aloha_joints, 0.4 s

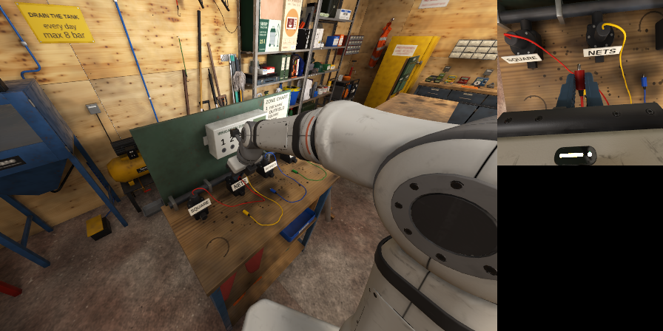R joints -40 6 109 11 41 -25, 437 357 1074, 22 36 -91, 85 -53 0, 14. Torso joints 437. Base. Head 18 38. Camera 6 176 1482, 75 24 -61, 31 -95 0
[-0.701, 0.104, 1.910, 0.200, 0.723, -0.432, 0.12, 0.437, 0.000, 0.000, 0.000, 0.311, 0.659]

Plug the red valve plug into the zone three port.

[-0.534, 0.230, 1.671, 0.259, 0.870, -0.607, 0.00, 0.437, 0.000, 0.000, 0.000, 0.310, 0.659]
